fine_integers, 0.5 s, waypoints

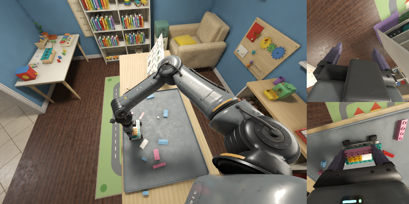R 472 -179 82, 0 0 -100, 68 -74 0, 78. L 208 610 97, 0 0 -100, 0 -100 0, 94. Base. Head -55 58. Camera 200 -57 831, 31 -44 -84, -82 -58 0
47156,-17921,8235,29246,11397,4,7831,20797,61030,9710,31410,-3,13,9400,0,0,0,-9580,10067

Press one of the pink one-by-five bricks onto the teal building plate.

47129,-17896,8134,29246,11397,5,9331,20656,61084,9761,31415,-6,-3,9400,-15,-11,-2,-9577,10066
